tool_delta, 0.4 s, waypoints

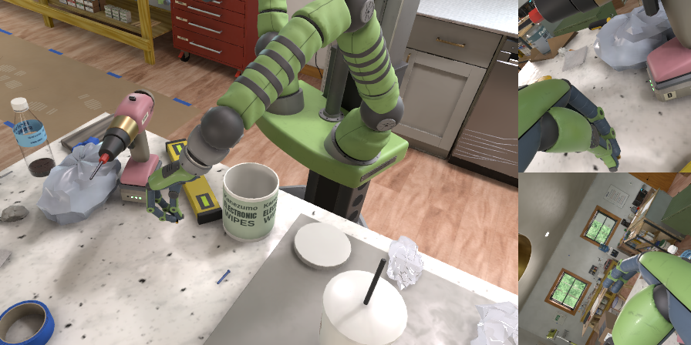R -120 309 968, 27 -9 -96, -96 0 -27, 118, tips 15 -28 141, 23 110 144, 6 110 144. L -141 650 614, 3 100 1, 99 -4 17, 0, tips 14 -32 146, 23 -42 144, 6 -45 144. Camera 717, 4 65 76, 100 -6 0

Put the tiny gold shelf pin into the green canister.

R500500500500500500500 L510609384493499505501t503490499i498505498m500506497
